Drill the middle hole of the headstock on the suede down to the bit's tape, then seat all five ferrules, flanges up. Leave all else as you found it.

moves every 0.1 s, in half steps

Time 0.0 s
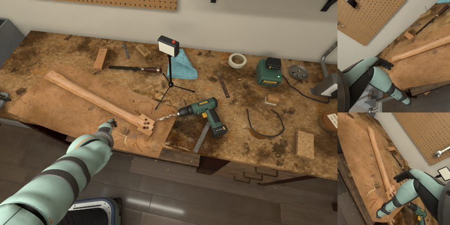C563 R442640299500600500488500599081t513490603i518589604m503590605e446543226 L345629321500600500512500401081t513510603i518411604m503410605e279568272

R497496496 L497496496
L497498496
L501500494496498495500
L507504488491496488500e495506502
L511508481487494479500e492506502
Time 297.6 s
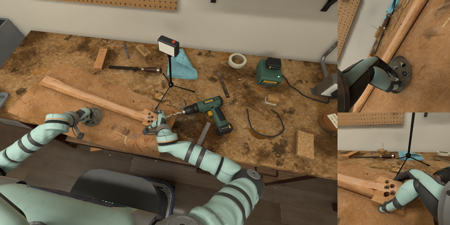C563 R469682336436571529541499591067t513498605i518578606m503578605e551644264 L393685339481598508462500408007t513475604i513446605m505463563e332654272

Lt500495500i501505500
hold
Lt500496500i501505500
Li501506500
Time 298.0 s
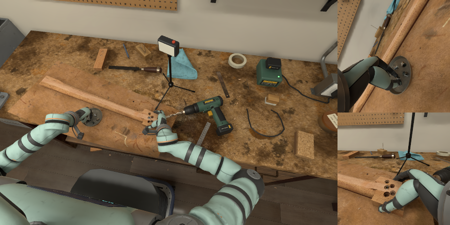C563 R469682336436571529541499591067t513498605i518578606m503578605e551644264 L393685339481598509462501408002t513471605i513450606m505463563e332654272

Li500502499m500500499
hold
Lm500500498
Lt500497499i500502499
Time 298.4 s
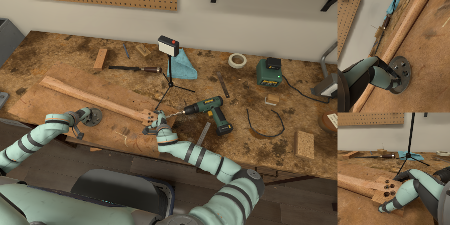C563 R469682336436571529541499591067t513498605i518578606m503578605e551644264 L393685339481598508462500408001t512470605i513451605m505463561e332654272

L498500499t501498499i500502500
Lm500500499
L498502499
L498504499
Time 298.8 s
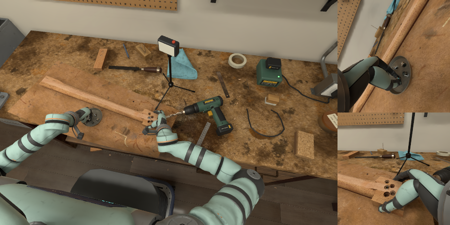C563 R469682336436571529541499591067t513498605i518578606m503578605e551644264 L393685339481598509462501408000t513471604i513452605m505463560e332654272

L499506497
hold
Rt502525500m500490500 L498506499498500499500
hold
hold
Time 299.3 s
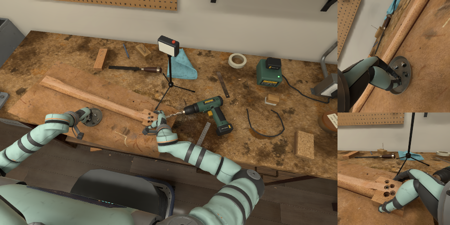C563 R469682336436571530541499591067t513498605i518578606m503578606e550644264 L393685339481598509461501408000t512471604i513452605m505463560e332654272

L498502499
L497496498
L498492499
L499486497t501497500
L500478496
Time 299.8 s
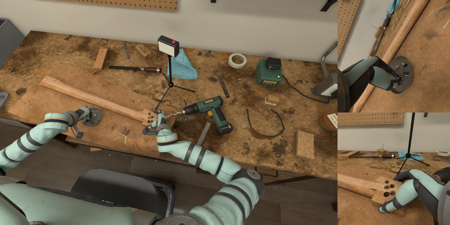C563 R469682336436571530541499591067t513498605i518578606m503578606e551644264 L393684339481598508462500408000t513470604i513452605m505463560e331654273

L501476498
L501478498
L499480497
L499486497
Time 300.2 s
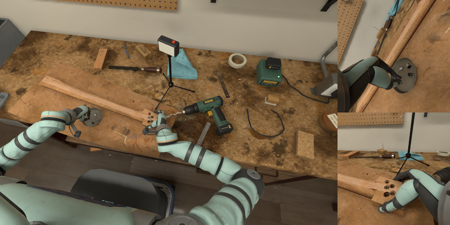C563 R469682336436571530541499591067t513498605i518578606m503578606e551644264 L393679339481598508462500408000t513470605i513452605m505463560e331653274

hold
L501496498
hold
hold
L517484498495504493500
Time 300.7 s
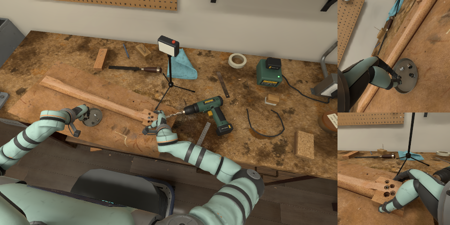C563 R469682336436571530541499591067t513498605i518578606m503578606e551644264 L393679339481598508462500408000t513470605i513452605m505463560e331653275

L535472499489506487500
L550472501486508481500
L559476501481510476500
L561478502480512475500
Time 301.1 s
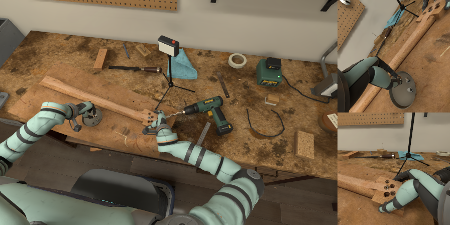C563 R469682336436571530541499591067t513498605i518578606m503578606e551644264 L403674339495600498456496410000t513470605i513451605m505463560e336653282

L563482503480512475500
L564488501481512473500
L562492500481510473500e538516519
L562496500482510474500
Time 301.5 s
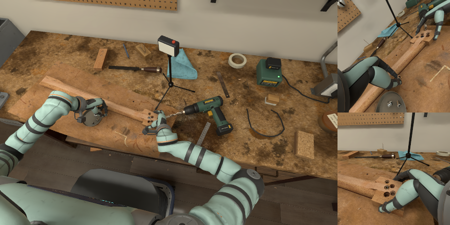C563 R469682336436571530541499591067t513498605i518578606m503578606e551644264 L418671339514597482447492416000t513470605i513451605m505463560e343655289

L564500501482512474500
L564500501480512475500
L564500501480510475500
L562502500482510474500t499498499
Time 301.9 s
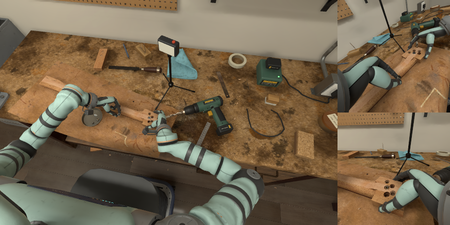C563 R469682336436571530541499591067t513498605i518578606m503578606e550644264 L433672340530589466438491422000t513470605i513451605m505463560e352657293

L562500500482512474500e551518508
L564500501481512473500e555516508
L564502501480510475500e554512510
L564502499481510476500e555510508
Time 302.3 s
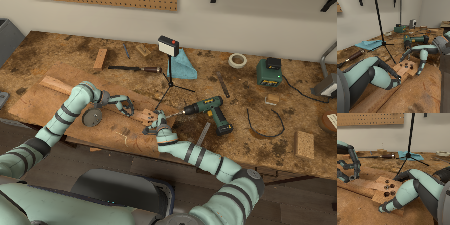C563 R469682336436571530541499591067t513498605i518578606m503578606e550644264 L448672340543576450430493429000t512470604i513451605m505463560e363660296

L563502499482510474500
L556502499483510477500
L547504501487508481500
L537508500490504485500
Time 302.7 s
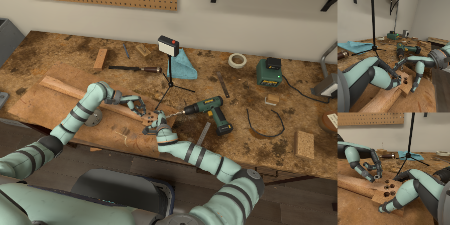C563 R469682336436571530541499591067t513498605i518578606m503578606e550644264 L461673340550560438424497436000t512469604i513451605m505463560e375661298

L526508499492504489500
L522510498493504492500
L517510498495502493500
L514510499495502493500
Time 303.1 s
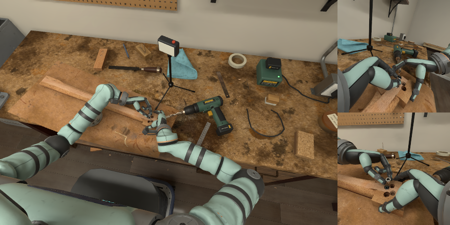C563 R469682336436571530541499591067t513498605i518578606m503578606e550644264 L466675340552553433422499438000t512469604i513451605m505463560e380662298

L514510499496502495500
L510506499
L503500499501500498500
hold
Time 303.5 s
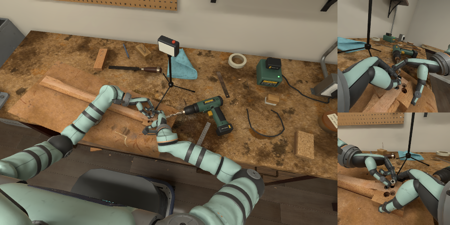C563 R469682336436571530541499591067t513498605i518578606m503578606e551644264 L469677340553550432421500439000t512469604i513451605m505463560e383661298

L497496496500500500500
hold
hold
hold
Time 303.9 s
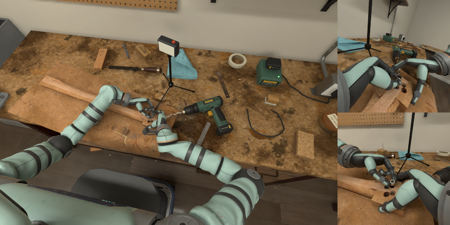C563 R469682336436571530541499591067t513498605i518578606m503578606e551644264 L468677340553550432421500439000t512469604i513451605m505463560e383662298

L500500500e492494509
Rt501525500 L499502502e490492513
L497504501e492492509
L498504499t501498500e494494506
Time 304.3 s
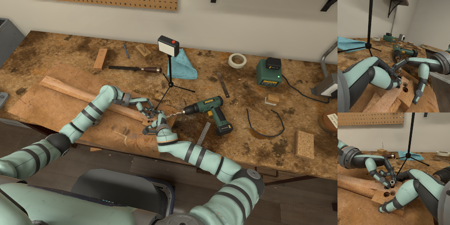C563 R469682336436571530541499591067t512498605i518578606m503578606e551644264 L468678341553550432421500439000t512469604i513451605m505463560e381660300

L499502497
L499502497
hold
hold
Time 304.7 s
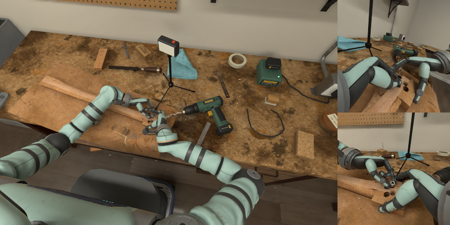C563 R469682336436571530541499591067t512498605i517578606m503578606e551644264 L468679341553550432421500439000t513470605i513452605m505463560e381660300

hold
Lt500499500
L499498497t499500500i499500500
Lt500501500i500499500
Lt500502500i500498500
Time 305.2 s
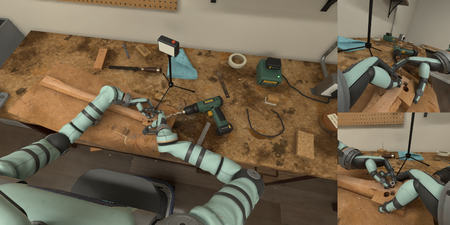C563 R469682336436571530541499591067t512498605i518578606m503578606e551644264 L468679341553550432421500439001t513471605i513452605m505463560e381660300

Lt500503500i499497500
Lt500503500i499496500
Lt500507500i499492500m500500501
Lt500508500i499491501
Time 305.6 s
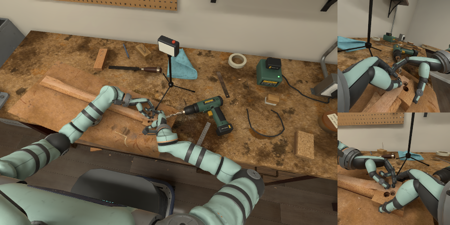C563 R469682336436571530541499591067t512498605i517578606m503578606e551644264 L468679341553550432421500439005t513474604i513449604m505463561e381660300

Lt500508500i499490501m500500502
Li499491501
Lt499506500i499491501
Li499490501
hold
Lt499504501i499493501
L501494498t500494499i500505498m500500499
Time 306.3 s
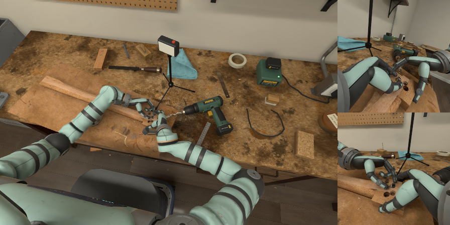C563 R469682336436571530541499591067t512498605i517578606m503578606e551644264 L468679341553550432421500439009t513476603i513446605m505463562e381660300

L501490498t501483495i502517494m500500497
L501486498t503473489i504525488
L499482497503500502500t500507502i499492503m500500501
L497482496511500504500t499512504
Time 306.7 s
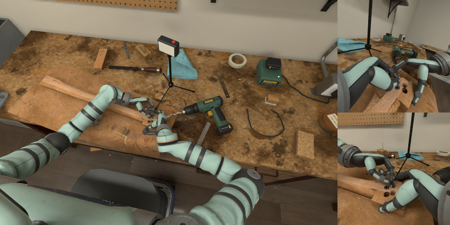C563 R469682336436571530541499591067t512498605i517578606m503578606e551644264 L468676341553551432421500439000t513466601i515457602m505463560e380660300

L498482495519498504500
L500482496524498507500m500500501
L500484496531496510500
L499486493534496510500
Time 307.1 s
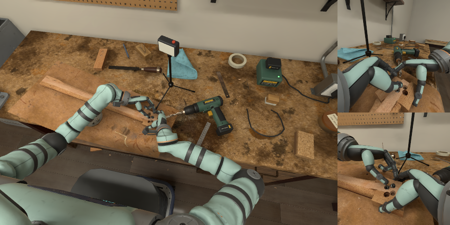C563 R469682336436571530541499591067t512498605i517578606m503578606e551644264 L468674340551566444422507438010t512477605i513445605m505463562e377660300

L500488491535498511500
L499488493535498511500
L498492495535496511500
L501494494536496509500
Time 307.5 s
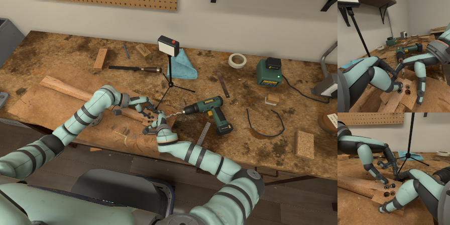C563 R469682336436571530541499591067t512498605i517578606m503578606e551644264 L468673340545582466422517439010t513477605i513445605m505463562e375661298

L502496492535496511500
L500496491535496511500e504512481
L499496493535498511500e506514478
L499498493535498511500
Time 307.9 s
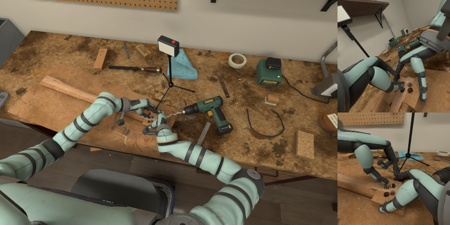C563 R469682336436571530541499591067t512498605i517578606m503578606e550644264 L468673340539592491422527443010t513477605i513445605m505463562e375664294

L500500491535496511500
L499500493527496508500
L500498496
hold
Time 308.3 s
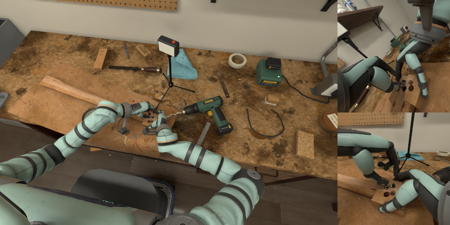C563 R469682336436571530541499591067t512498605i517578606m503578606e550644264 L469673339533594509422533447010t513477605i513445605m505463562e376666290

L498496499500500500500
L498496499
hold
Li500499500
Lt513495500i500491501m500501504
Lt533480493i501467497m499492525
